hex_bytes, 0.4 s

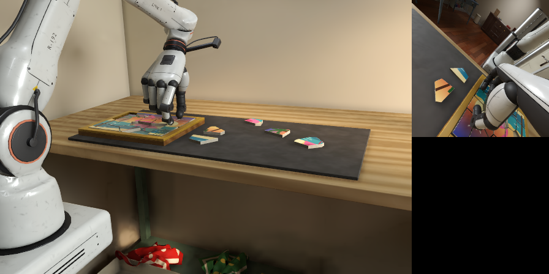R -94 267 1028, -1 100 0, -28 -1 -96, 31, tips 22 30 158, 23 103 159, 9 61 105, -14 57 94, -30 55 85. Camera 309, -1 29 96, 100 3 0

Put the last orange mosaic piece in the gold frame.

B976E780D8217FB6EBC5D800800800800800800800800800800800800800800800
